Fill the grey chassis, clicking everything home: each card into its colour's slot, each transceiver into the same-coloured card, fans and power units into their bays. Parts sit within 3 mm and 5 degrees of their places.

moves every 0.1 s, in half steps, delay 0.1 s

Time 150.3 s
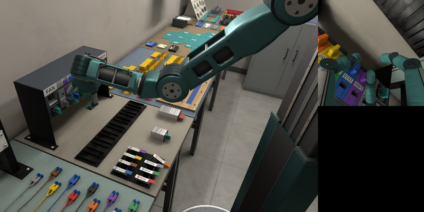C535 R439635440471593523483519403038t500470653i526515652m482510650e517588401

R460500523m486508505
R465502528m481511506
Rm475514508
R473500529501506502500m471517508
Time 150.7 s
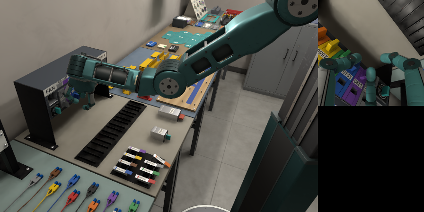C535 R436635440471593523485519403032t500470653i526515652m490506646e514585401

Rm468519509
Rm464520508
R474500529t500504500i498499501m481511509
R494500519t500509499i493496500m492505506
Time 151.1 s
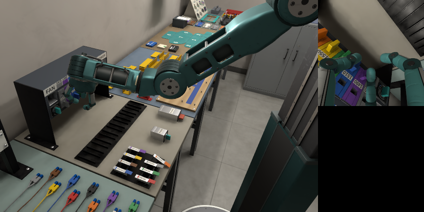C535 R437635440471593523485519403033t500470653i526515652m487507647e514585401

R519502506t500506500i491495500m495503505
R553504489t500505500i495497500m498501503
R587506470497504497500t500501500i499499500m499500501
R603504449495500493500t500505499i495497498m506497498
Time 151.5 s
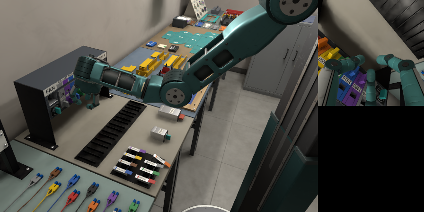C535 R444636439470593523482519403026t500478653i519511653m483510653e521592400

R601508439494496489500t500505498i494497497m506496497
R593518435493494486500t500501500i499499500m501499500
R584526439489494483500t500499501m497502502
R581528442489492481500t500499501m496502502
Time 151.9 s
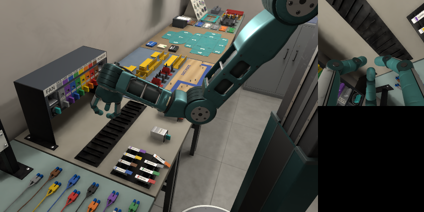C535 R465638426476595519486516402019t500481652i515509651m486508651e537602395

R583526442489492481500
R588526439489492481500
R588524438489492483500
R586524438489492483500
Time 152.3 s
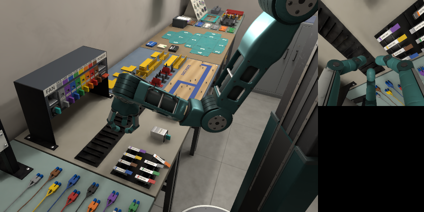C535 R482644414488599510494509401022t500481652i517510652m483510653e550607392

R584524439487492481500
R581526442487492481500
R578524446489492483500
R565520452490492489500
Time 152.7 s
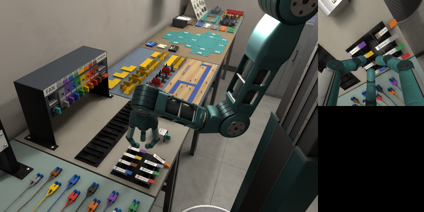C535 R500649401500600501500501400022t500481652i517510652m483510653e562609391

R551514464492492495500
R529508481495494498500
hold
hold
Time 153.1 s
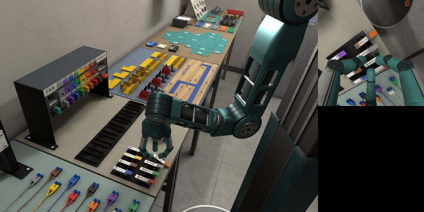C535 R509652394504600497505497400022t500481652i517510652m483510653e570610391

hold
hold
R524526495499502498500
R542550493500506496500
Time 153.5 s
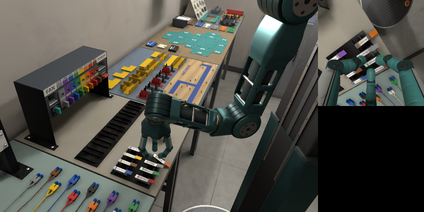C535 R509652394504600497505496400022t500481652i517510652m483510653e570610391

R534556494
R512546498501502497500
R500540500
R498532501
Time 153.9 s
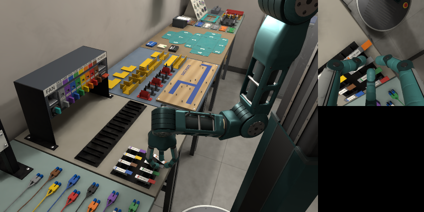C535 R515663393507600497502497400022t500481652i517510652m483510653e576610392

R500520500
hold
hold
hold
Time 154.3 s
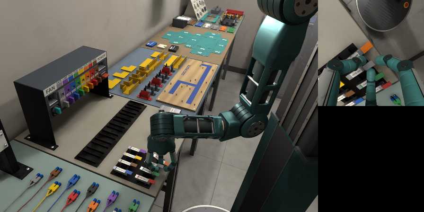C535 R515667393507600497502497400022t500481652i517510652m483510653e576610392

Rt500503500i498499500m503498500
Rt500505500i496498500m505497500
Rt500505500
Rt500501500i496498500m501499499
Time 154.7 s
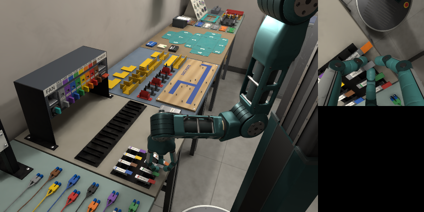C535 R515667393507600497502497400016t500484653i514508652m486508653e576610392

Rt500499500i496498500
Rt500501499i499500500m502499499
Rt500506498i497498498m507496498
Rm506496498
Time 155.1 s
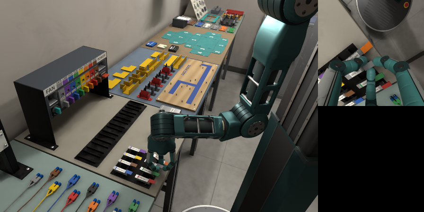C535 R515666393507600497502497400015t500483653i512507653m486508653e576610392

R498496501m505497498
R498474501t500504498
R494448502501500502500
R480432510500496504500
